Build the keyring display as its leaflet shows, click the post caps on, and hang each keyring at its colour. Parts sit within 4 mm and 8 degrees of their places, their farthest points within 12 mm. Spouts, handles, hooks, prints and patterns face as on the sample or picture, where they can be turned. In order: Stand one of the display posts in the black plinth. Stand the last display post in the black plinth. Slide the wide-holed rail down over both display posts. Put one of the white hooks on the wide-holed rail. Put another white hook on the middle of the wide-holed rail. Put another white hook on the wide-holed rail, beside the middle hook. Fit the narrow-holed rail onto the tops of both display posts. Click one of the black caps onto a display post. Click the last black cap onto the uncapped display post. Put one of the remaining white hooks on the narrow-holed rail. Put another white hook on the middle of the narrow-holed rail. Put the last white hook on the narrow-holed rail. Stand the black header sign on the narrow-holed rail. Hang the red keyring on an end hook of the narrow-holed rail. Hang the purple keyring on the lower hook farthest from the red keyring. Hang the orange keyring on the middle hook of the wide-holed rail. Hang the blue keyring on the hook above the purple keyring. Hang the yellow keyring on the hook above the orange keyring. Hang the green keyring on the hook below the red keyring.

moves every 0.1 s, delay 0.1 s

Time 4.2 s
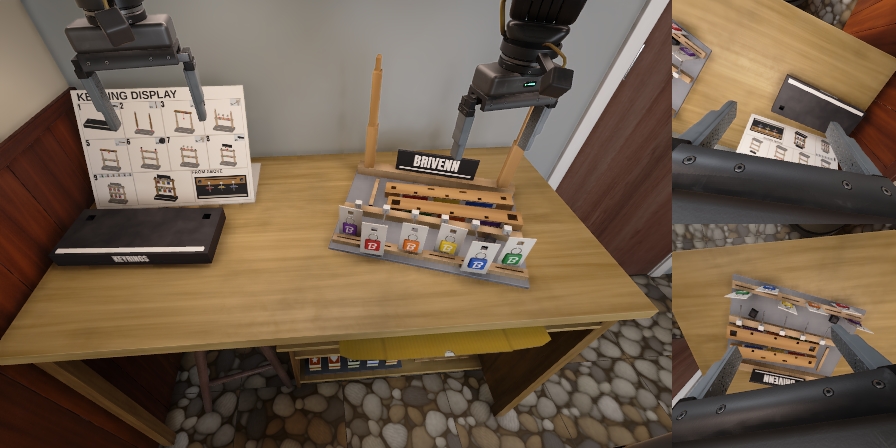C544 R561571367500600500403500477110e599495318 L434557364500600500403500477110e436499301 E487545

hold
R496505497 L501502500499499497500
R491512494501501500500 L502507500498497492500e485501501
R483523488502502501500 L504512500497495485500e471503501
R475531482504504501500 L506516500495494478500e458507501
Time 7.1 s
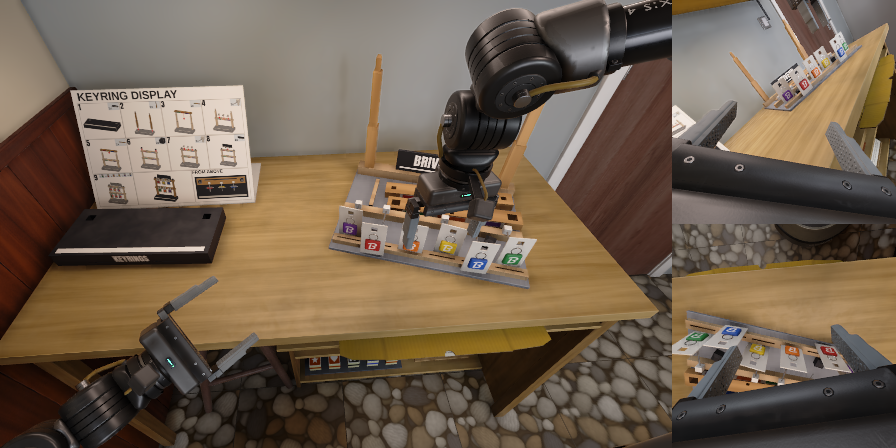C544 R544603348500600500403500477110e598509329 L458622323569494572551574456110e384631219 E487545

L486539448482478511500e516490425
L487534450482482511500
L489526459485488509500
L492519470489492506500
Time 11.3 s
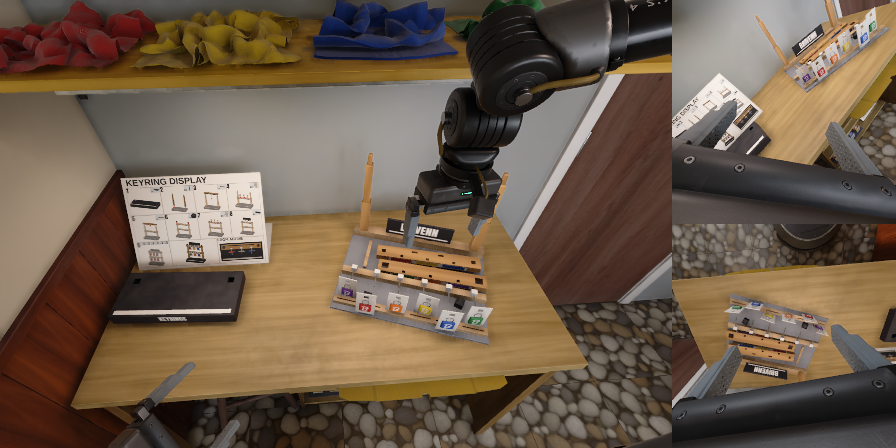C544 R544602349500600500403500477110e598509328 L451639297540530587553570452110e394627180 E487545

L500498500
hold
hold
hold
R500499499 B500500501
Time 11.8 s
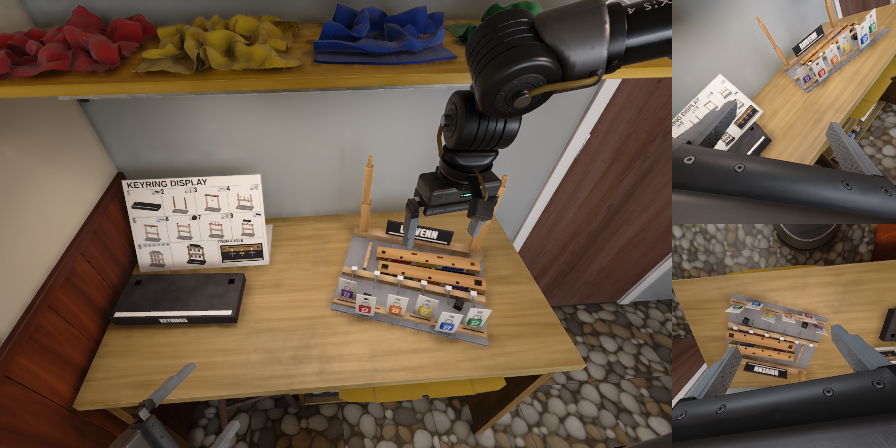C544 R544603349500600500403500477110e598509329 L451639297540530587553570452110e394626180 E487545

B501500506
B503500514
B506500523
R498500501 B508500532
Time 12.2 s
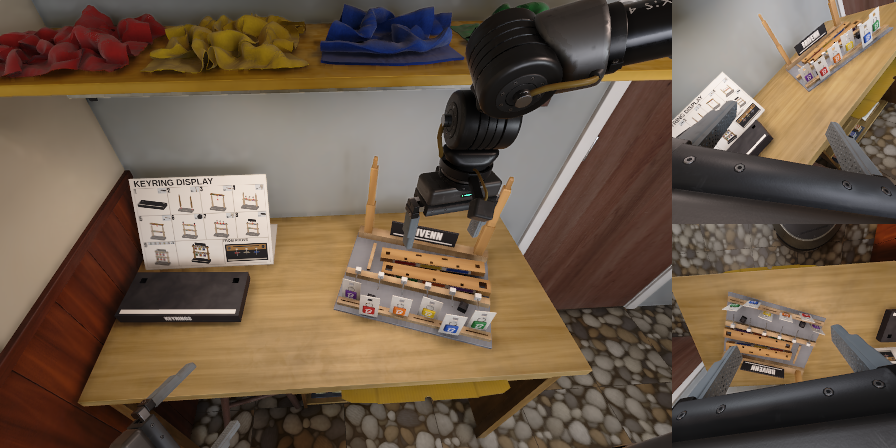C544 R544602349500600500403500477110e598509328 L451639297540530587553570452110e393626181 E487545

B509500540
R498500501 B511500548
L499499499 B513501555
R499499500 L499499499500499500500 B514501562
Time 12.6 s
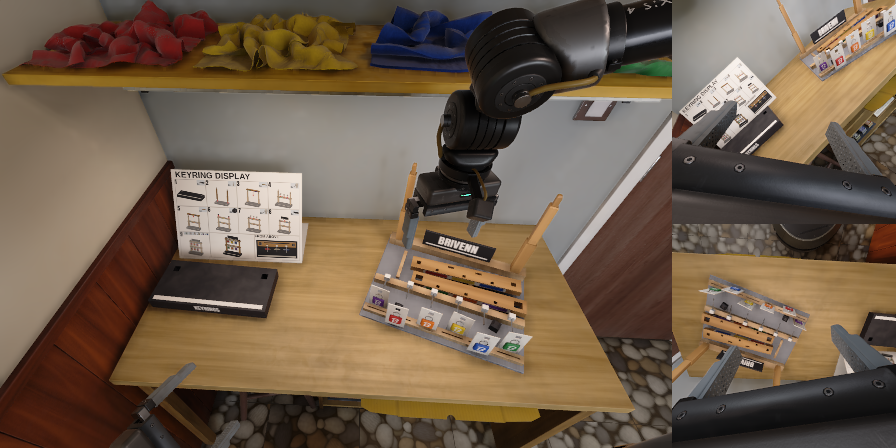C544 R544603348500600500403500477110e600509326 L451639297540530587553570452110e393626182 E487545

B515501567
B517501572
B518501576
R499500501 B518502581
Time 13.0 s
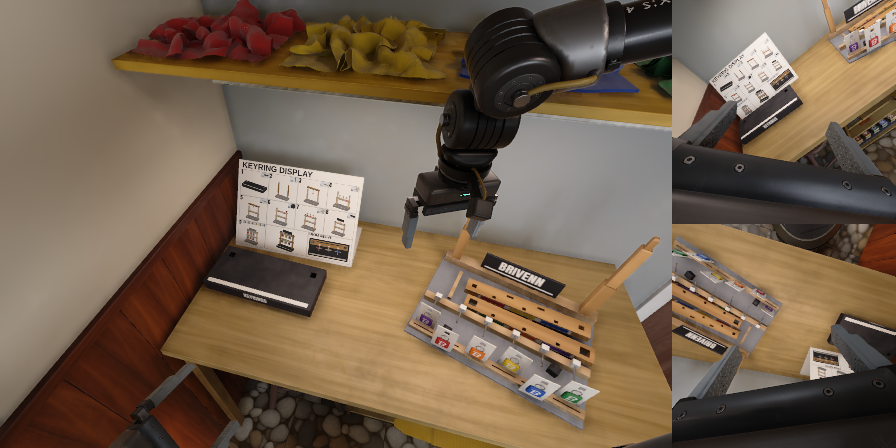C544 R544602349500600500403500477110e600509325 L451639297539530587554570452110e394626182 E487545

B519502584
L499500499 B520502584
B520502583
R499500499500499500500 B519502584
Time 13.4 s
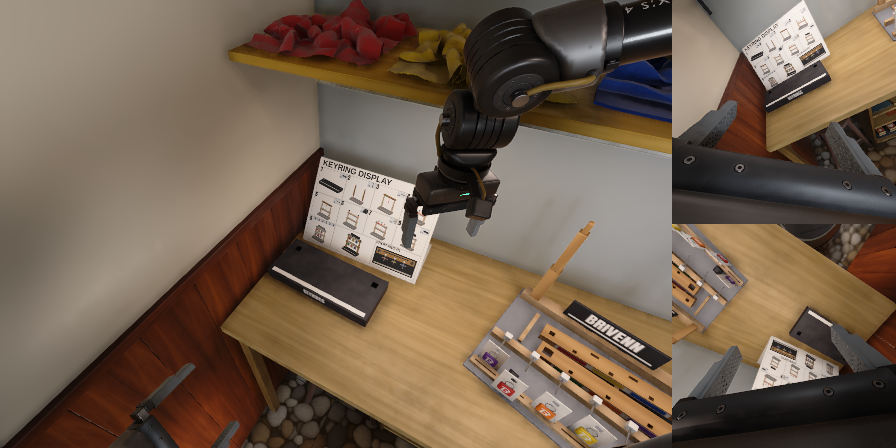C544 R544602349500600500403500477110e601509325 L451639297539530587554570452110e394626182 E487545

R500499499 B519502584
B519502581
B518502577
B517502573
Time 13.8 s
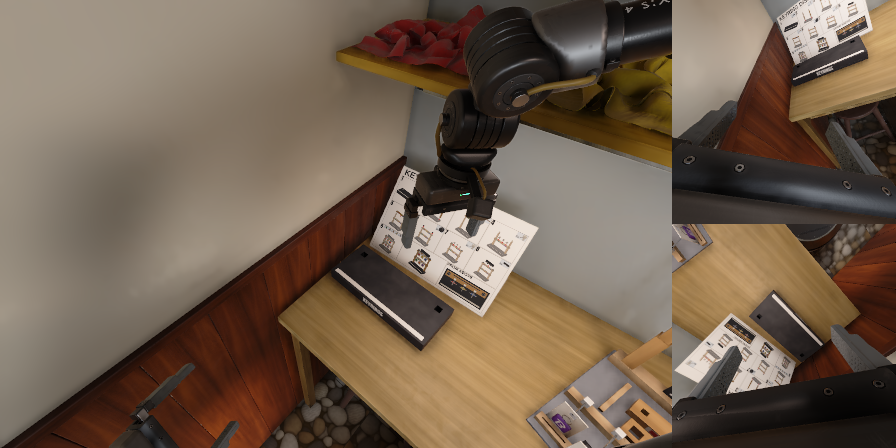C544 R544602349500600500403500476110e600509325 L451639297539530587554570452110e394626182 E487545

B516502569
R501500499 B515501564
B513501557
B512501552
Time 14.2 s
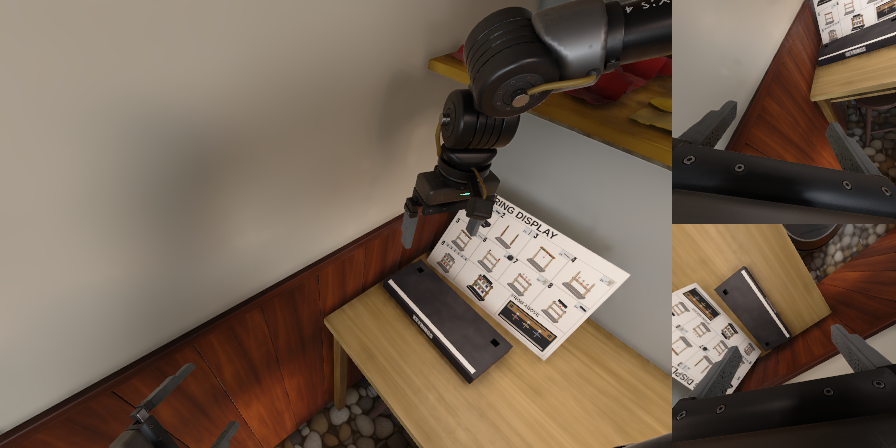C544 R544602349500600500403500476110e600509326 L451639297539530587554570452110e394626181 E487545

L501500500 B510501544
B508501535
R501500499500501500500 B506501527
B504501519
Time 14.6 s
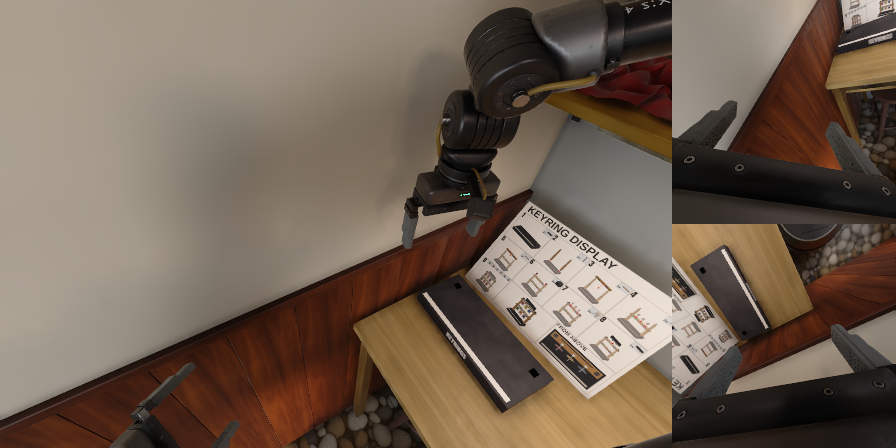C544 R544602349500600500403500476110e599509327 L451639297539530587554569452110e395626180 E487545

B502501510
R502499499 L501499500500501500500
hold
hold
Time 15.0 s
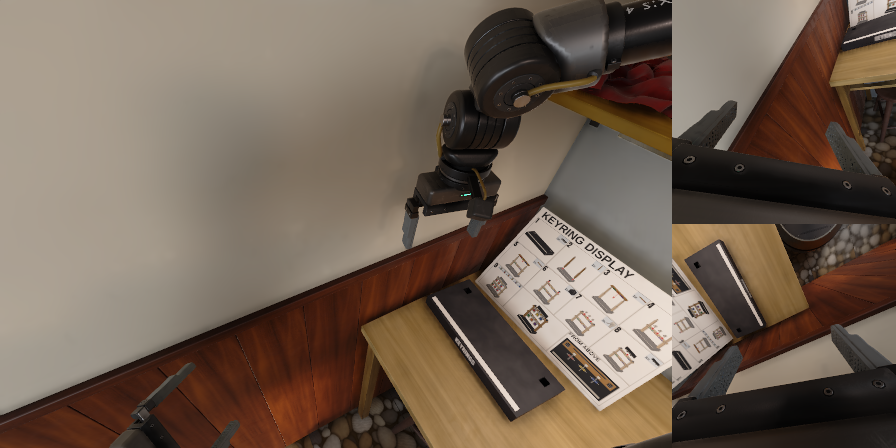C544 R544602349500600500403500477110e597509329 L451639297540530587553569452110e395626180 E487545

hold
B500500500
E492500
E471500
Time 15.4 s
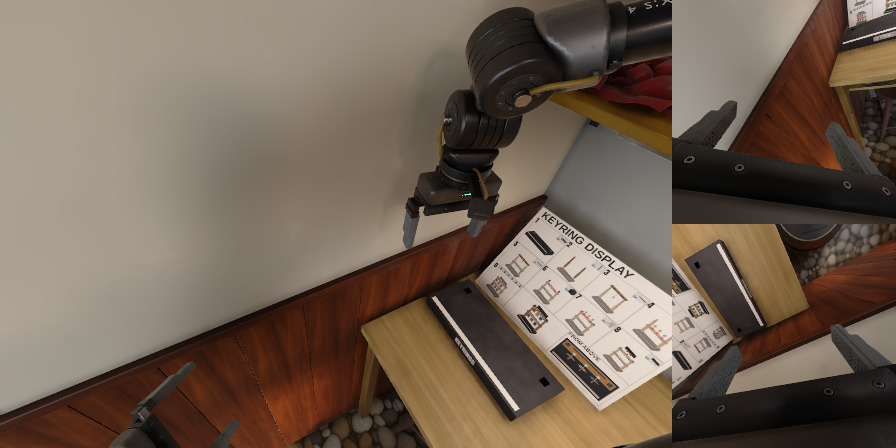C544 R544602349500600500403500477110e598509329 L451639297540530587553569452110e394626180 E487545

E440500
E406501
E377501
E356501
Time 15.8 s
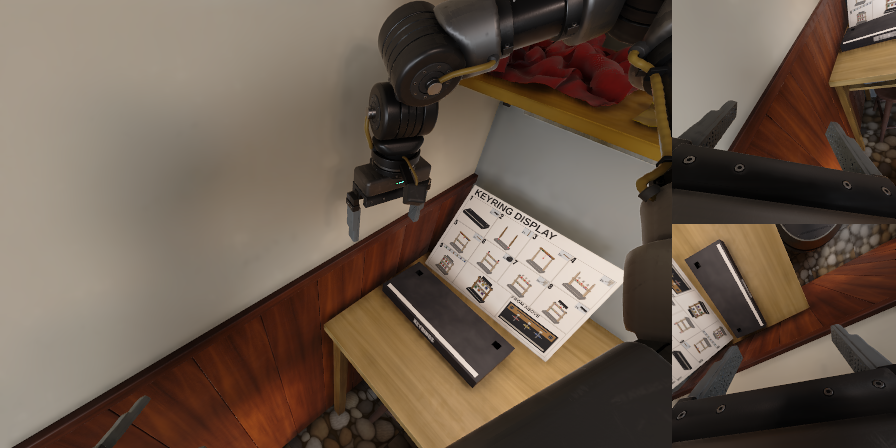C544 R513602356500600500412500453110e570509350 L436639283516530594564570467110e411626155 E472545

E346501
E347501
E359500
E382500
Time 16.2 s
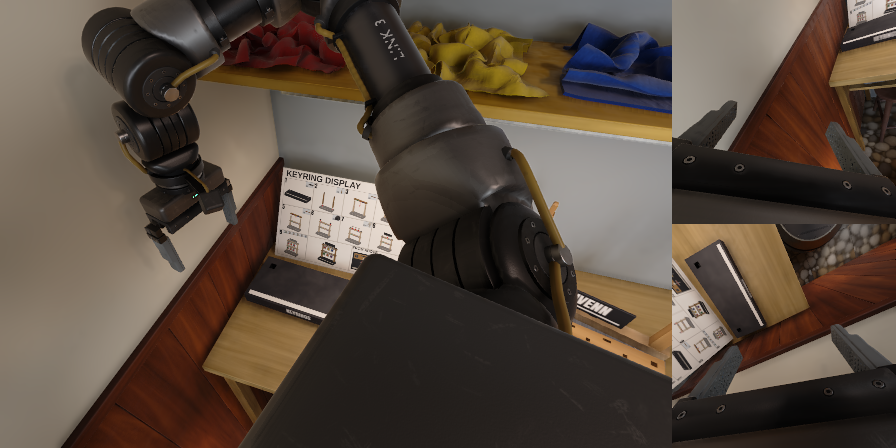C544 R437602339500600500457500410110e485509369 L418639234457530585571569511110e474626117 E436545

E414500
E449500
hold
hold
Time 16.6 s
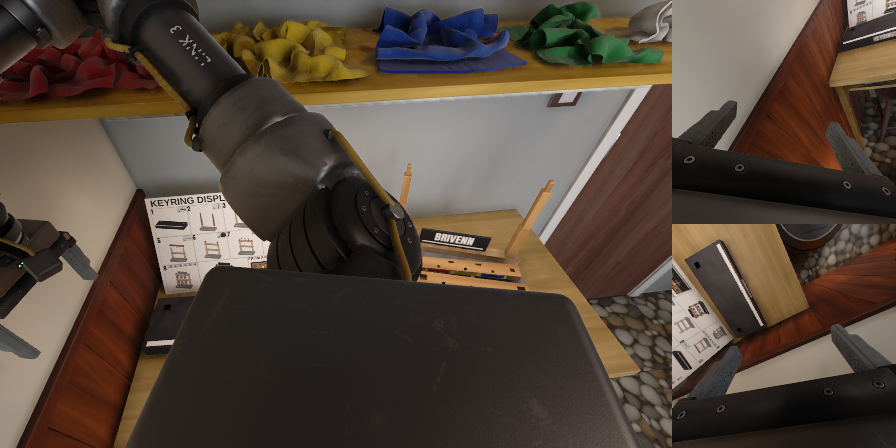C544 R403602310500600500492500400110e438509355 L423639205430530565562569536110e516626115 E415545

hold
hold
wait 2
R506510502502497496500
R513522503505493491500
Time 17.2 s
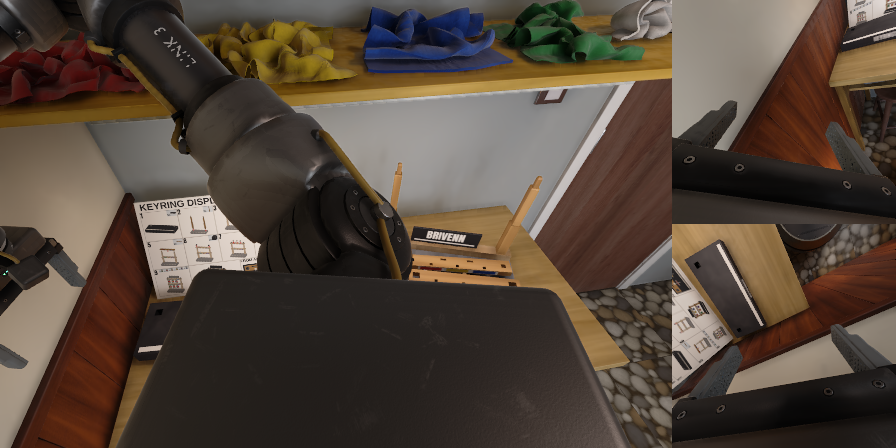C544 R401602308500600500494500400110e436509353 L423639204429530563562569537110e518626115 E414545

R523538505508488485500
R530548504509485479500
R539555504508484474500e461534466
R545557502506485471500
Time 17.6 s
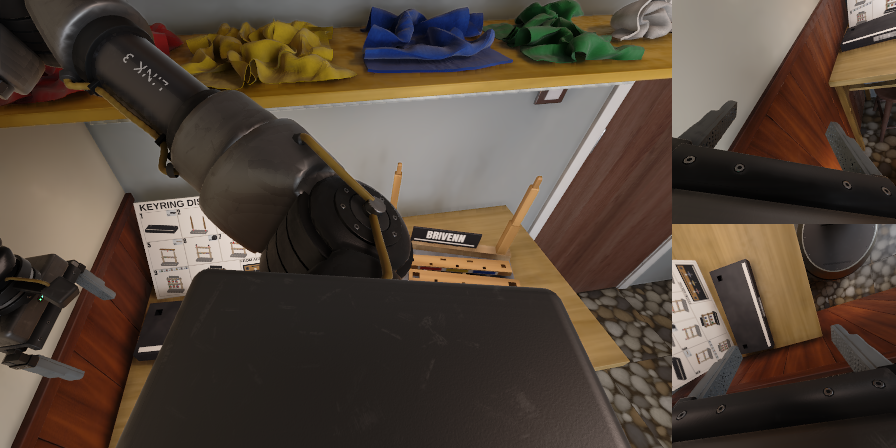C544 R411617310521597512511510401110e427515347 L423639204429530563562570537110e518626115 E414545

R550557499503490470500
R553555496501496470490
R553552492499505471500e483573489
R551550488498514472500
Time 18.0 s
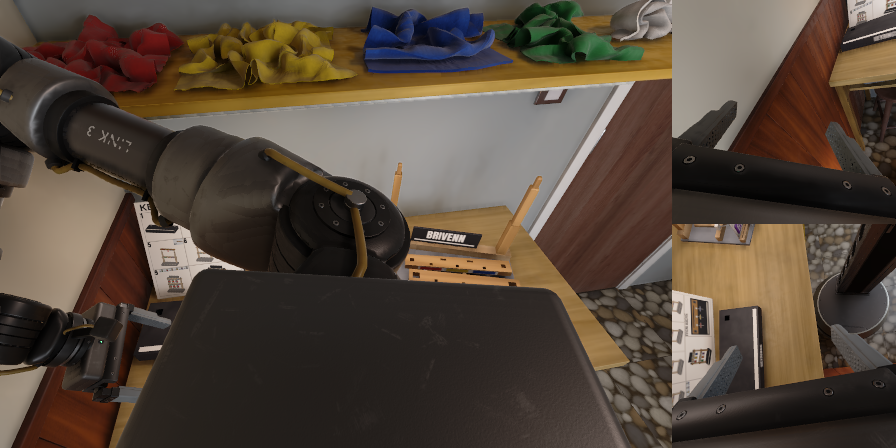C544 R430639309555581519525506403104e414534335 L423639204429530563562569537110e518626116 E414545

R543547486498523476500
R533545486498529481500e513566519
R519543489499533487500e523560529
R508542493500535492500e529553534
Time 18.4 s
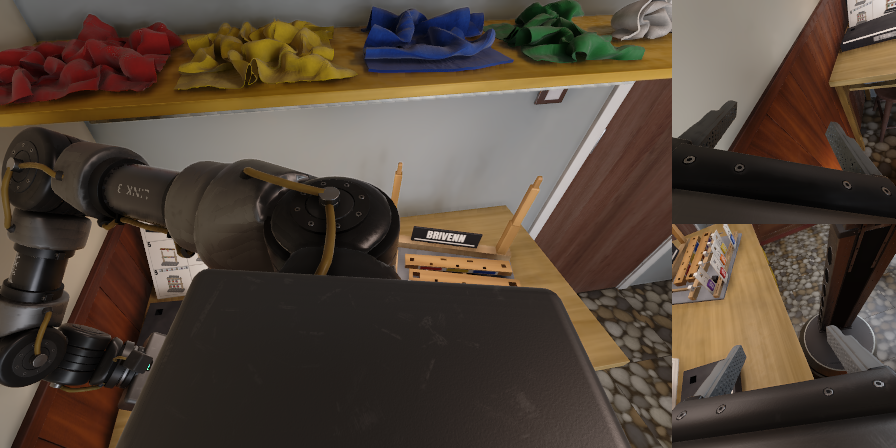C544 R445657304579561496496500400100e414562337 L423639204429530563562569537110e519626115 E414545

R494542500502536497500e535544536
R482541508504536502500e536536536
R471540520507535507500e539528537
R463538532510533511500e538518536
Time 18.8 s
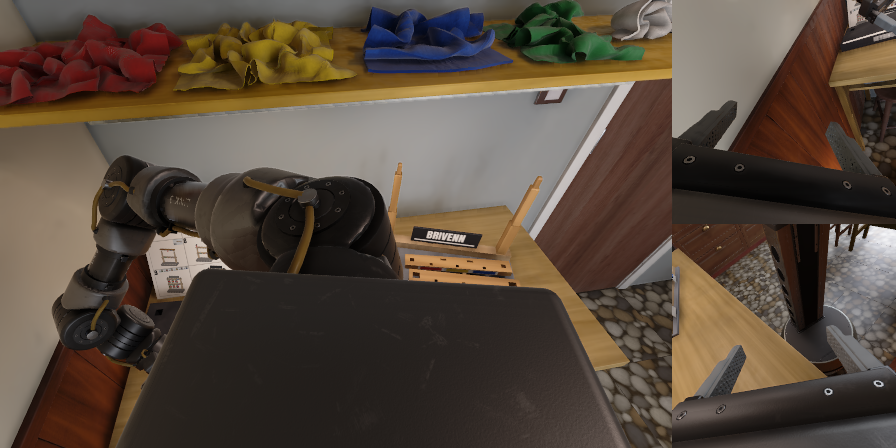C544 R442673305571559462451504413100e425580349 L423639204429530563562569537110e518626115 E414545

R459533546513530514500e535507534
R457527555515527516500e531498532
R458521563516525516500e531496530
R462515567517522515500e529497526
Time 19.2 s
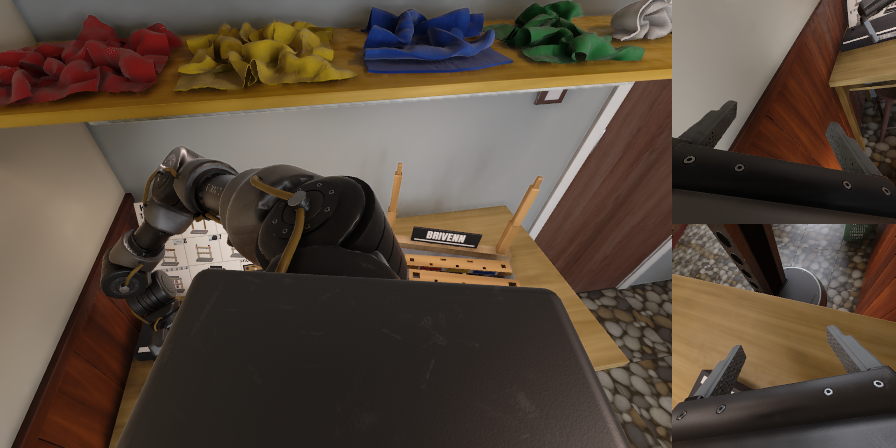C544 R427685322542576451420505440100e439585362 L423639204429530563562570537110e518626115 E414545

R468509572518520513500e529497523
R473504574519519511500e527496520
R479501576519518510500e525496519
R484499576519517508500e523497515
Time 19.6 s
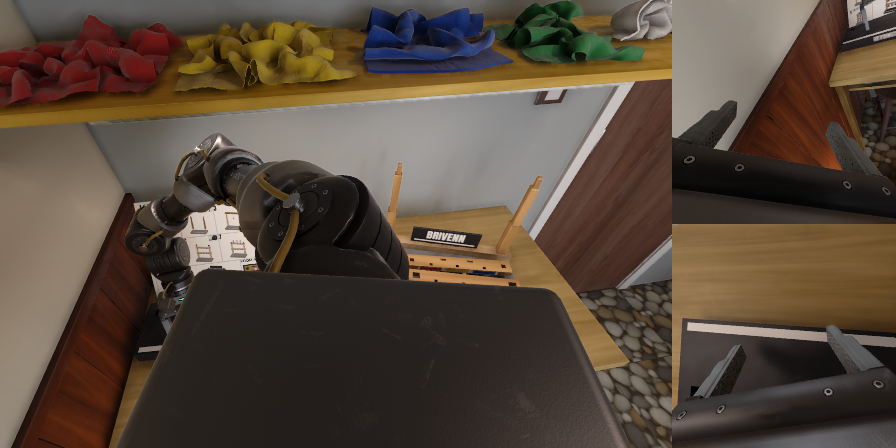C544 R415689350517591462407502464100e449584371 L423639204429530563562569537110e518626115 E414545

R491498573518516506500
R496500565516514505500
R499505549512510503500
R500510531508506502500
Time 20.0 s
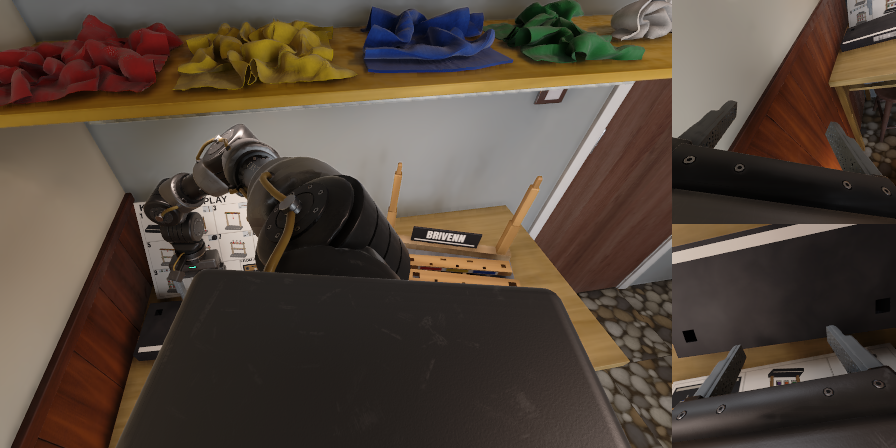C544 R412689377503598481401500484100e456582376 L423639204429530563562570537110e518626115 E414545

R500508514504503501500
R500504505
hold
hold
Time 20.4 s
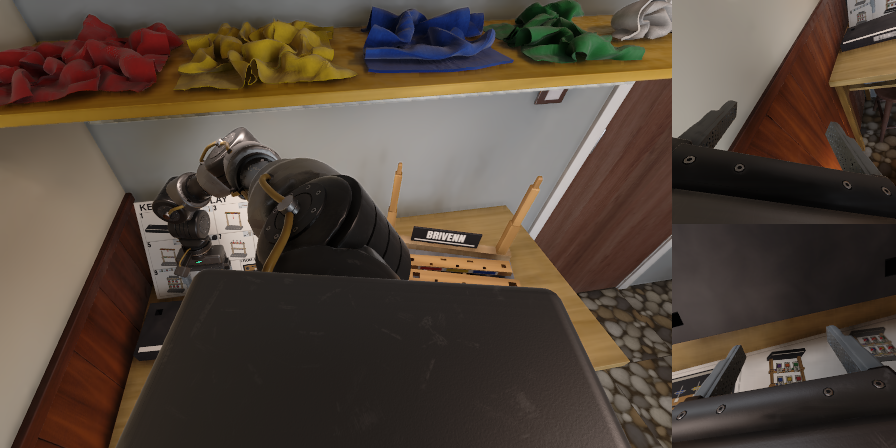C544 R413691382502599486401500489100e457584376 L423639204429530563562569537110e519626115 E414545

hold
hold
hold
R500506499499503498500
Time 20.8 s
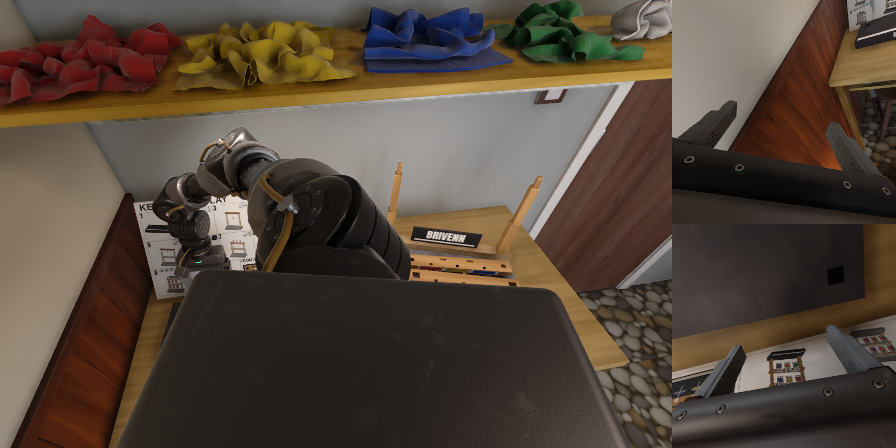C544 R412691382502599486401500488100e457584376 L423639204429530563562570537110e518626115 E414545

R502512498497505496500e489518485
R506512496495508494500e486521482
R511505496493511493500e487517485
R514495496493512492500
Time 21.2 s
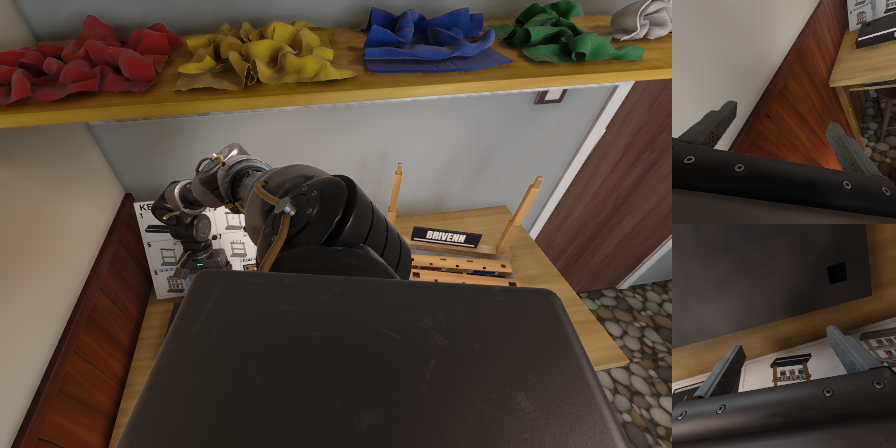C544 R414695381506598481400505496100e454589371 L423639204429530563562569537110e519626115 E414545

R517488497494511492500
R519486499498504497500
R521487502503496503500
R521491504506490508500
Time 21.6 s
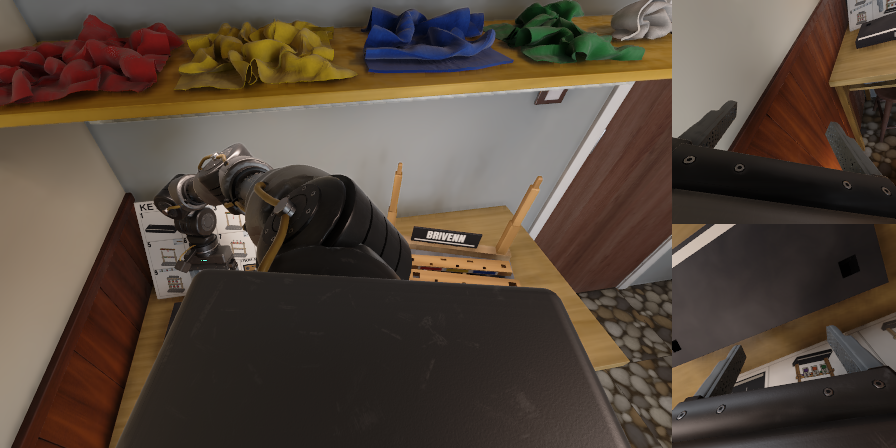C544 R421691381510596475401512505100e454589372 L423639204429530563562569537110e519626115 E414545

R519495505507488509500
R515502503506489508500
R510506501505492506500
R506506500
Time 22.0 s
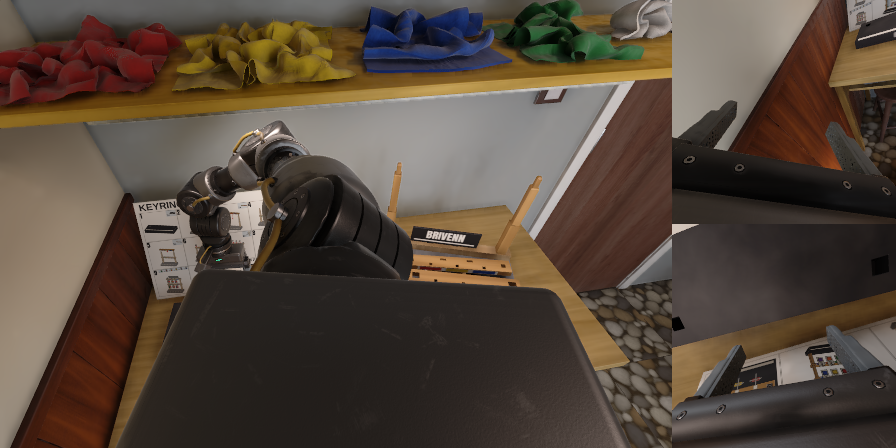C544 R427690382503599485400501492100e470584382 L423639204429530563562570537110e518626115 E414545

hold
hold
hold
R500508499
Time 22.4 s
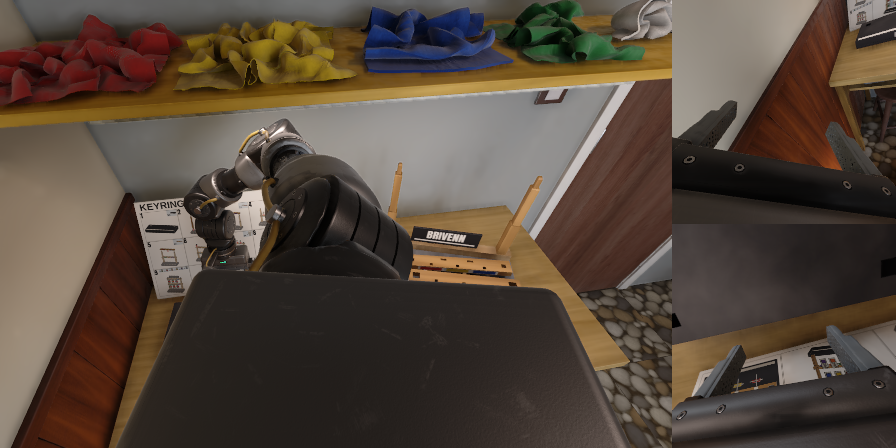C544 R428691382501599486401500490100e474583383 L423639204429530563562570537110e518626115 E414545

R500516498
R501523497
R501522498
R501517495
